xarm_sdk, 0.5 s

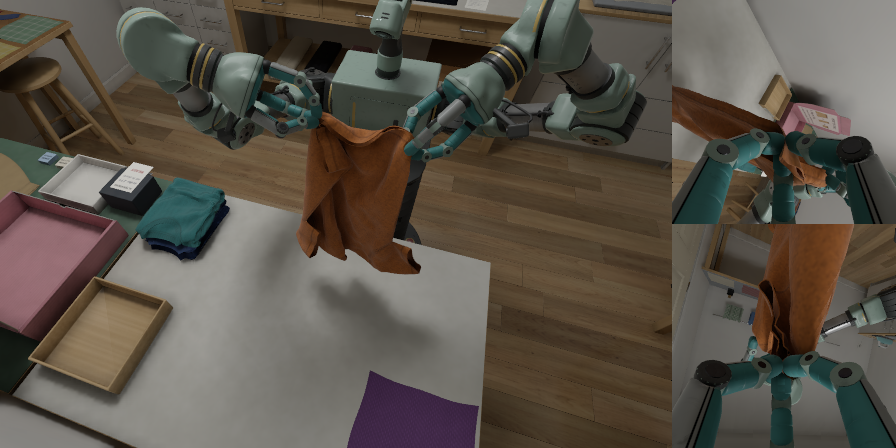R 487 -44 525, -17 89 -42, -97 -8 24, 0, tips 0 -10 143, 7 3 143, -7 1 142. L 494 113 503, 58 -59 -56, 72 5 70, 0, tips 0 9 143, 5 -3 142, -5 -4 142. Base. Camera 911 119 863, -56 -17 -81, -28 96 0
right.set_servo_cartesian([486.9, -44.5, 524.8, 150.9, 61.1, -111.5])
right.set_gripper_position(2)
right.move_thumb(0.0, -9.7, 142.9)
right.move_index(6.9, 3.5, 142.9)
right.move_middle(-7.1, 1.1, 142.3)
left.set_servo_cartesian([493.9, 112.7, 503.0, 128.6, 26.8, 64.5])
left.set_gripper_position(0)
left.move_thumb(0.0, 9.5, 142.8)
left.move_index(5.4, -3.3, 142.3)
left.move_middle(-4.9, -3.7, 141.6)
base.move(0.0, 0.0, 0.0)

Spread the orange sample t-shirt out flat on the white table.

right.set_servo_cartesian([488.2, -46.2, 526.9, 150.0, 61.4, -112.2])
right.set_gripper_position(140)
right.move_thumb(0.0, 11.5, 128.6)
right.move_index(-21.1, -12.5, 118.6)
right.move_middle(20.3, -11.8, 119.3)
left.set_servo_cartesian([489.8, 121.9, 551.9, 126.6, 10.0, 70.5])
left.set_gripper_position(132)
left.move_thumb(0.0, -11.0, 128.9)
left.move_index(-20.5, 11.6, 118.9)
left.move_middle(20.0, 11.3, 118.7)
